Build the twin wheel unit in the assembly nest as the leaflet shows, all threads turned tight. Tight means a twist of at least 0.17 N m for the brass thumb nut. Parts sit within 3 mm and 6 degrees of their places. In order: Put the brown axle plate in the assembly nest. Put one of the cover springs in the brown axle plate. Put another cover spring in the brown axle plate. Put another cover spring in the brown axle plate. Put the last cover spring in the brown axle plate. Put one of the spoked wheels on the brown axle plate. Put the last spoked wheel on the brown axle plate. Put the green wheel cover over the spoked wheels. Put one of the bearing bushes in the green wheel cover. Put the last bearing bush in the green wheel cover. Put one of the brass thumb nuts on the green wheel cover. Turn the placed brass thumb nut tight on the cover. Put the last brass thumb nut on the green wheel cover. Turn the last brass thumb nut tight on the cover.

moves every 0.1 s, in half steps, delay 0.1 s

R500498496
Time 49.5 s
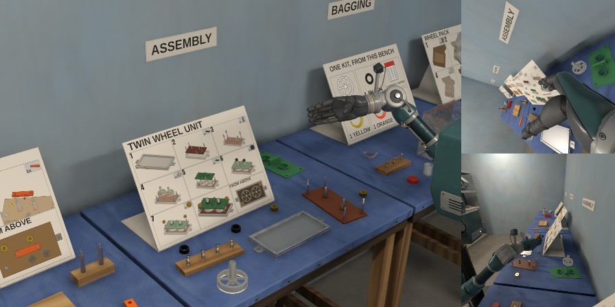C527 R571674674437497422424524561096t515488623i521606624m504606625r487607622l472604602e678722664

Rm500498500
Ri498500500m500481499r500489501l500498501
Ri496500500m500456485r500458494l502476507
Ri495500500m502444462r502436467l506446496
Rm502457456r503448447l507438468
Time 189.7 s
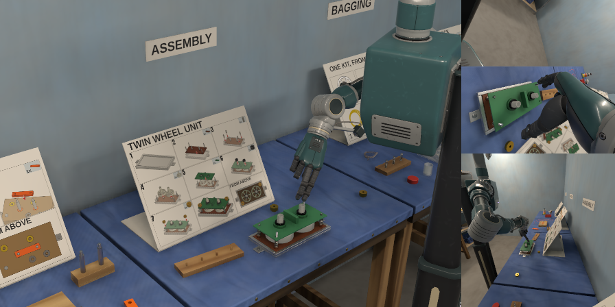C527 R548707621468594506482500402096t515488623i524606624m507606625r490540566l478539559e632641684

Re524538472
Re523540470
R500498496e523542466
Re521544462
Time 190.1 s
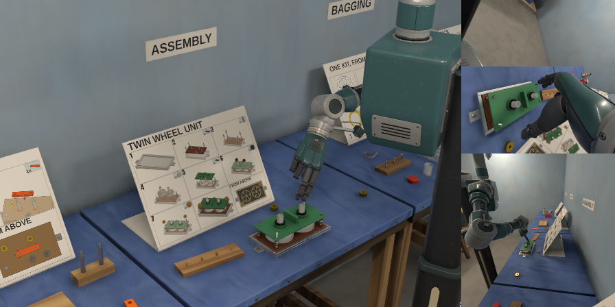C527 R548707622468595506482500402096t515488623i524606624m507606625r490540566l478539559e637649678

R498500496e520548455
Re518552449
R500500496e517554443
R500498496500498500500e513556437
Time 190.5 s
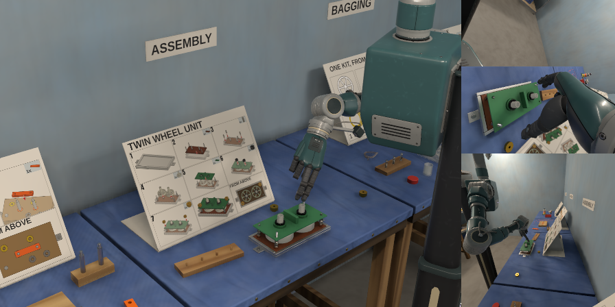C527 R548707621468594506482500402096t515488623i524606624m507606625r490540566l478539559e641660668

Re510556431
Re505548436
hold
hold
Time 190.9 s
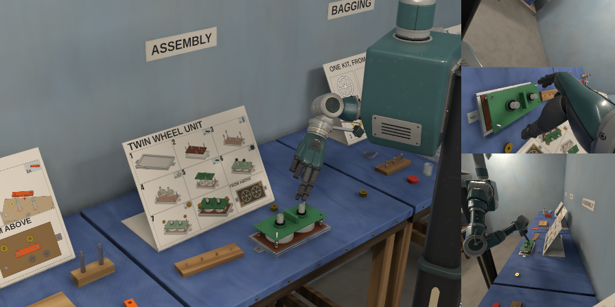C527 R548707621468594505483500401096t515488623i524606624m507606625r490540566l478539559e643672654

hold
hold
hold
R500500496
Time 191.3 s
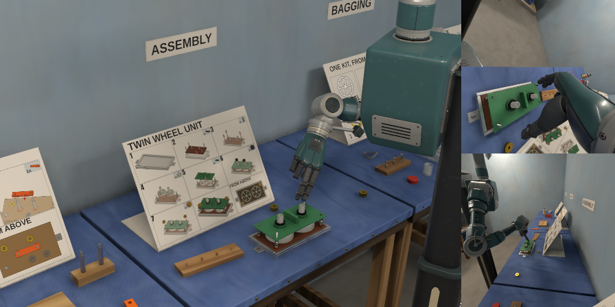C527 R548707621468595506483500401096t515488623i524606624m507606625r490540566l478539559e643673653

hold
Rt500504501i500496501m500499500
R506490502500504500500t500512502i500489501m500493500
R515476511500508498500t500517501i500485501m500488500e522486504
R534478527496524496500t500515501i500487500m500488500e552472496
R553490542492542495500t500511500i500488500m500488500e588458481
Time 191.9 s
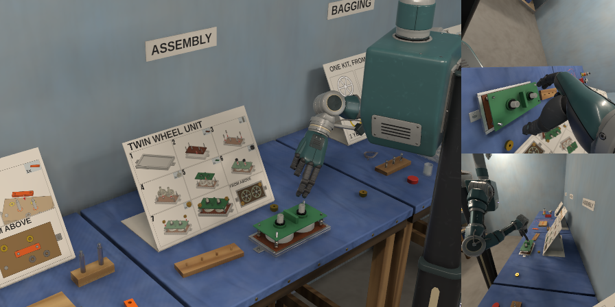C527 R550704623468595507480500402084t515498624i524595625m507600625r490540566l478539559e645671654

R568504556488556495500t500512500i500488500m500488500e610448461
R573512562489562493500t500514500i500488500m500488500e607450440
R573520564491562491500t500512500i500488500m500488500e595456423
R573524564491562491500t500508500i500495500m500488500e577464414
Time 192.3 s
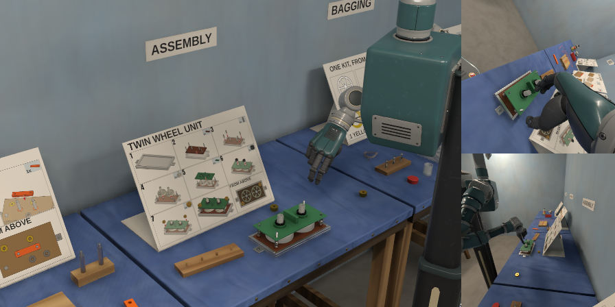C527 R563704635476597509445494417053t515514624i524580625m506584625r490540566l478539559e666662646

R571528564491560493500t500502500i500495500m500495500e561472411
R569530562491558493500t500502500m500495500e545482415
R569532564491560491500i500497500m500499500r500500499e531490420
R571538566489562491500t500499500i500499500r500501500
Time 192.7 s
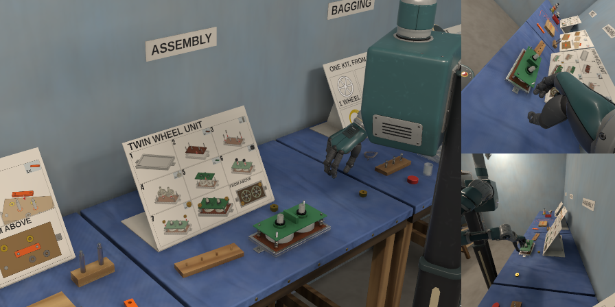C527 R579710649485598510414492449038t515521625i524573625m506575625r490540566l478539559e680656628

R569542564489562491500t500501500m500499500r500500501
R563546559489562491500r500500501
R554554551491556493500t500501500
R543560540493550493500
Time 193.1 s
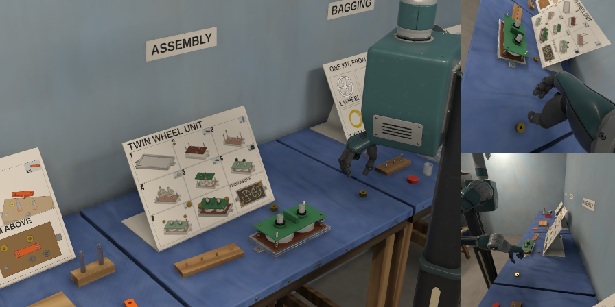C527 R595718663495600505400495493036t515521625i524571625m506573625r490540566l478539559e682656614

R526556526496534494500
R509544513
R500526502500502498500
R498510500500500500500
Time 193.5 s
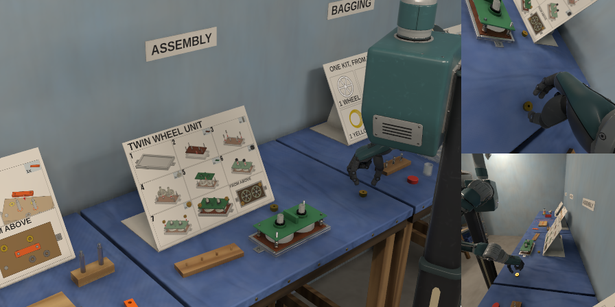C527 R602730670499600502402499518035t515522625i524571625m506572625r490540566l478539559e679660609

hold
hold
hold
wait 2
R494500500
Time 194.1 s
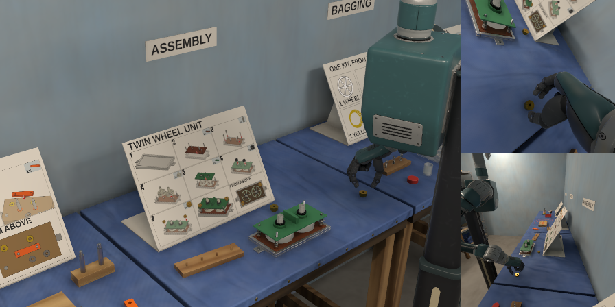C527 R602731670499600502402499519035t515522625i524571625m506572625r490540566l478539559e679660609

hold
hold
hold
R500516500
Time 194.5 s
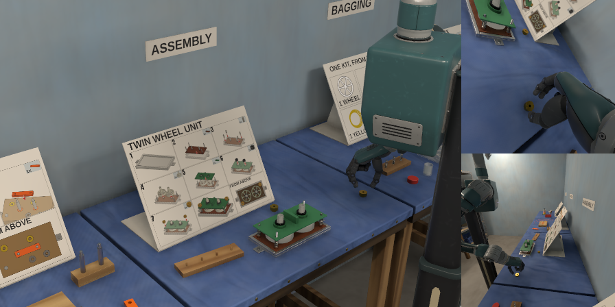C527 R602731670499600502402499518035t515522625i524571625m506572625r490540566l478539559e679661609

R500530502
R498530500
R498524500
R498516500
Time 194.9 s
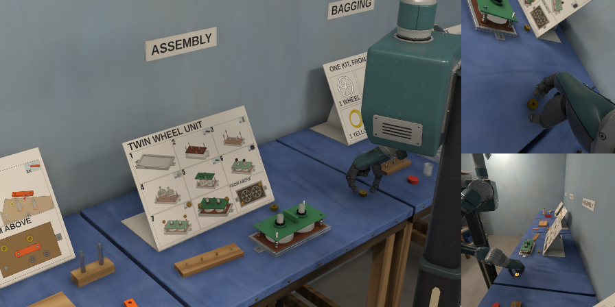C527 R602737670499600501402499518035t515522625i524571625m506572625r490540566l478539559e678662610

R498512498t500503500i500497500m500497500
Rt500505500i500495500m500495500
Rt500505500m500495500
Rt500505500i500495500m500495500
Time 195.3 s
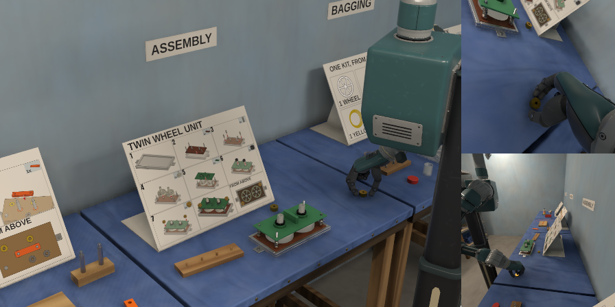C527 R602739670499600502402499519028t515525625i524568625m506569625r490540566l478539559e677663610

Rt500505500i500495500m500495500
Rt500505500i500495500m500495500
Rt500500499i500495500m500495500
Rt500502500i500498500m500499500
Rt500507498i499497499m500498499r500500499
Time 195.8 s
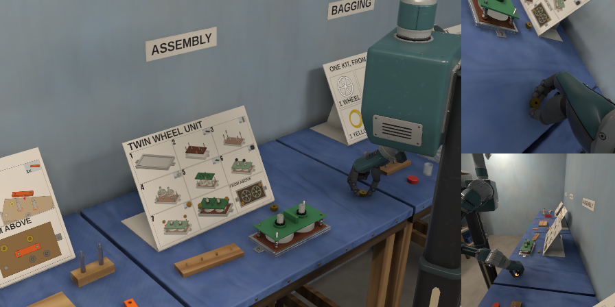C527 R602739670499600502402499519020t515528625i524563626m506563626r490540566l478539559e677663610

Rt501513497i499497498m500497498r500500497l501500498
Rt501515496i499495498m500495498
Rt502513497r500500497l501500497
Ri499493498r500500497
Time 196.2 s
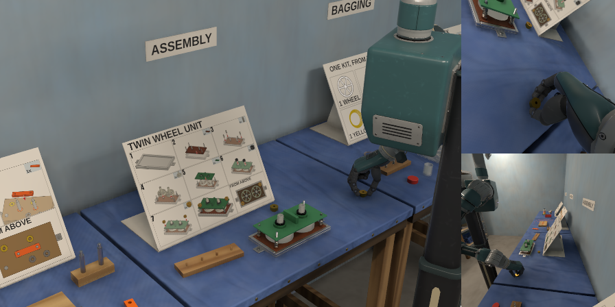C527 R602739670499600502402499519018t515530624i524564625m507563625r490540564l479540558e677663610

Rt501508498i499494498m499496498r500500497l500500498
Ri499494499r500500497l500500498
Rr500500497l500500498
R498496500m500497499l500501498e498504498
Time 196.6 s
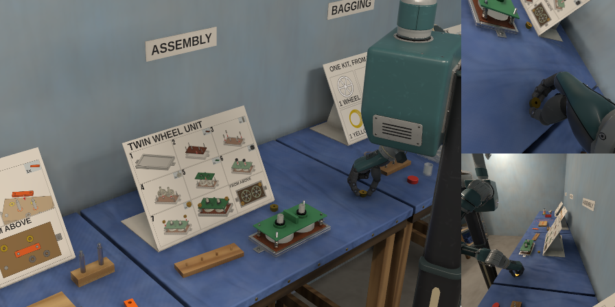C527 R602739670499600502402499519018t515530624i524563625m506563625r490540561l479540555e677663610

R498490500r500501497l500501498
R498482500
R498474498
R491462493500498500500r500501499l500501499
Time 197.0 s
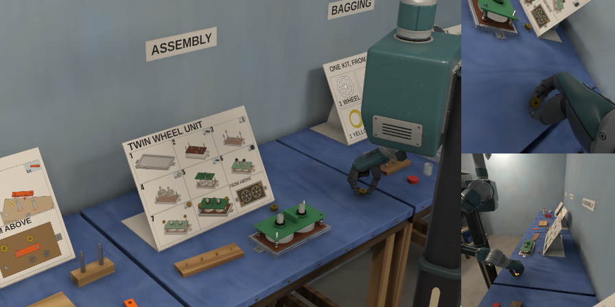C527 R602737670499600502402499518018t515530624i524563626m506563625r490541558l478541553e677663609

R479450486500494500500
R454446470500478500500
R429448456500460500500t500508498r499501499
R410458445500448500500
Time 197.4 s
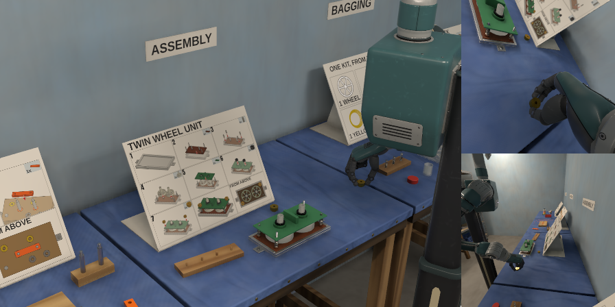C527 R597727667499600502401499511018t515530624i524563626m506563625r490541557l478542552e679661611

R401466438500444500500t500510498i499494498r499501499l500500499e469518584
R399472434500444500500t501511497m500496499e453528586
R401478434500444500500t501512497i499493498e438532591
R403484436498444500500m500495498r500501500e422534592
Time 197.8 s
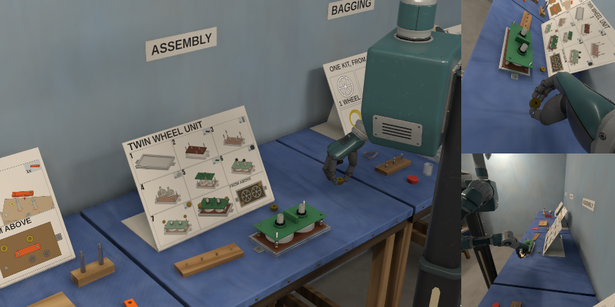C527 R577719654499600502404499471018t515530625i524563626m506563625r490542556l478542551e673664628

R405490438498444500500e407536585
R414502445500446500500e404536566
R429512454500452500500e410534545
R454522468498468502500
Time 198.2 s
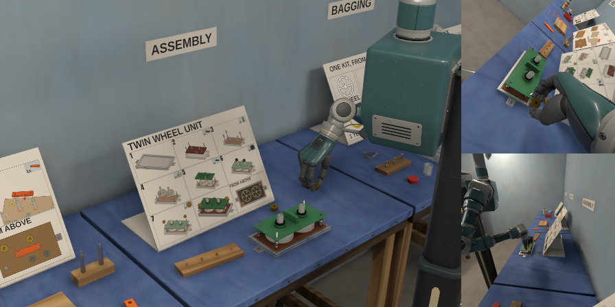C527 R558717641499600502424500435018t515530624i524563626m506563625r490543556l478542551e654672645

R477526482498484502500
R495518492
hold
hold
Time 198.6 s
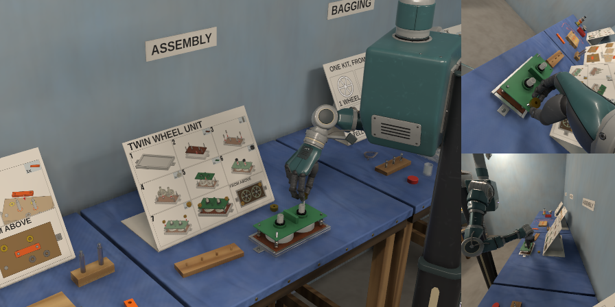C527 R551722636498600501435500424018t515530624i524563626m506562625r490543556l478542551e646675647

hold
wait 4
R502500496
R502502494
R502504494
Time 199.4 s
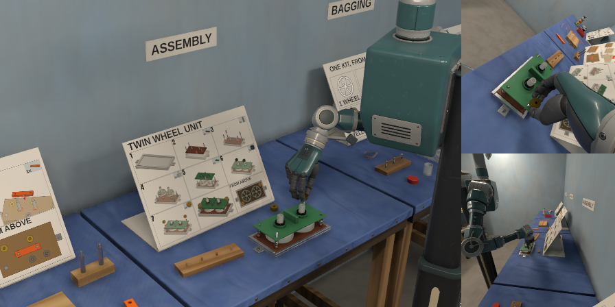C527 R551722636498600501435499424018t515530624i524563626m506562625r490543556l478542551e646675647

R502508496
R500510498
R500510498
R500510498
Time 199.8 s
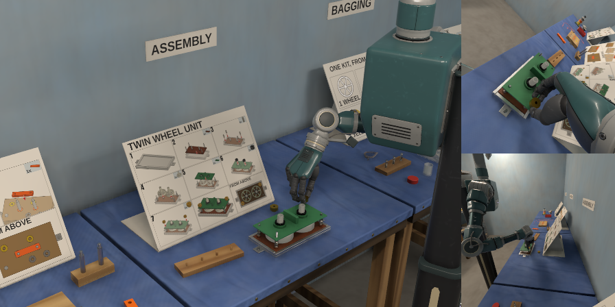C527 R551724636498600500435499424018t515530624i524563626m506562625r490543556l478542551e646676647

R500510498500500498500
R500506498
hold
R500500498
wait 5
R500500496500536502500t501511497m500497499
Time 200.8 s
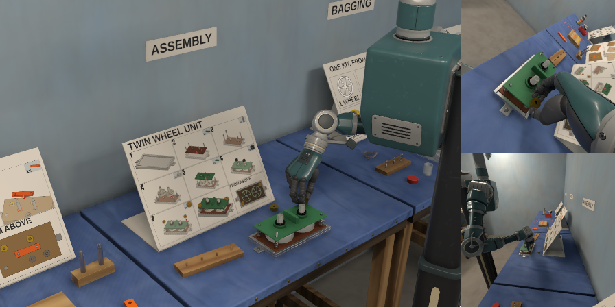C527 R552726636499600500435500424018t515530625i524563626m506562625r490543556l478542551e646676646

R500500496500574502500t501510497e549512422
R502498494500588502500t502509498i499494498m500498500
R500498496500590500500i499495498e529526366
R498500496500590500500t504508498m500497499
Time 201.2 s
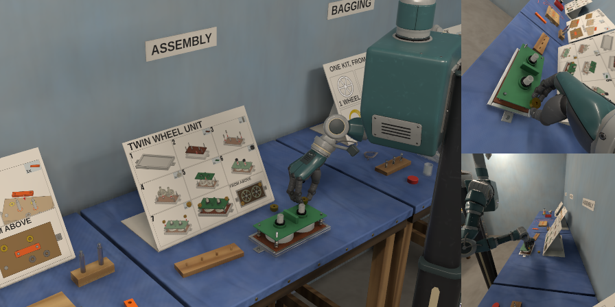C527 R552725636498600500409499458018t513530624i524562625m506563625r490543556l478542551e653678633

R500500498502592500500e495520345
R500500498502592498500i499496499e488508373
R500500498500586498500t502506499i499497499m500498499e486502407
R500500498500552500500t500502500i500499500m500499500e493498457
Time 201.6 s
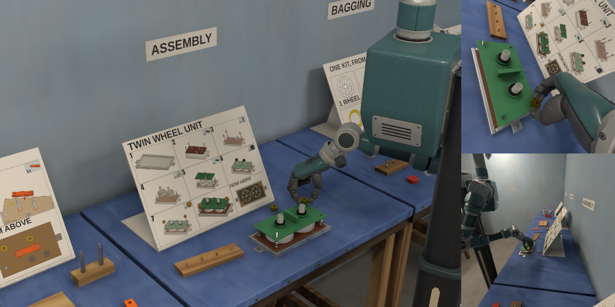C527 R552726636499600500403499524018t514530624i524562625m506563625r490543556l478542551e653682603

R500500500502510500500t499499500i500500499m500499500e509496515
R500502500502458500500t499498500i500501500m500501500e523494568
R500502500500418500500t500497500i500502500m500501500e525490616
R498500498500398500500t500497500i500502500m500503500
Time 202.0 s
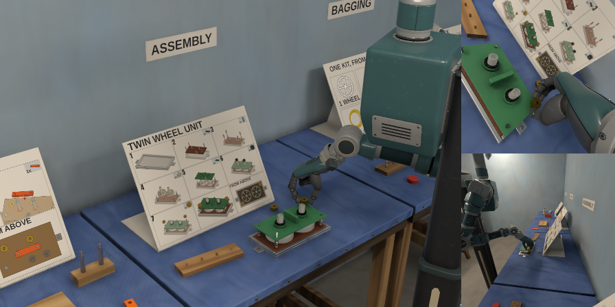C527 R552726636499600501405499533020t514529625i524564625m506564626r490543556l478542551e654682604

R498498498500390500500t500497500i500503500m500503500e502454699
R500500500500386500500r500499502l500499501
R498498500498384500500t501499500r500498503l501499504e445454658
R498498500498382500500i500501500r501497505l500499503
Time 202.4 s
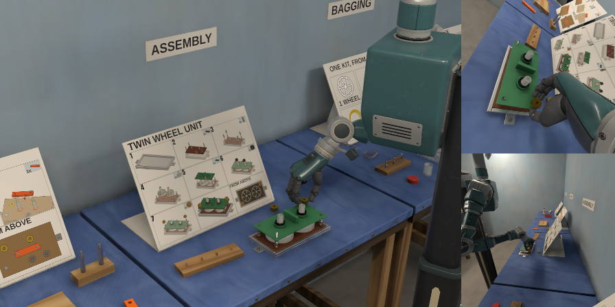C527 R552726636499600501410499456027t514525625i524567625m506568626r490543556l478541551e654674642

R498498498498380500500t501502500i500499500m500498499r500499506l501499505e407488583
R498498498498380500500t501506500i500495500m500494499r500499507l501499506
R498496496498380500500l501499505
R498496498498412500500t500505500i500495500m500495500
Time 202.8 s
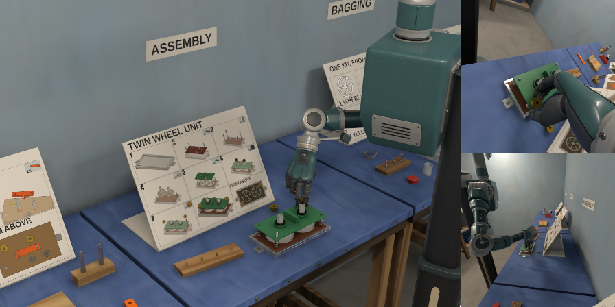C527 R552726636499600501477500403024t515527625i524566625m506566625r490540563l479540557e635670661

Rt500499500i500495500m500501500
R502498496500522500500t500503499i499498499m500499499
R502498496500576500500t500509498i499497499m500498499r500500497l500500498e570498480
R502500498500606500500t500509498
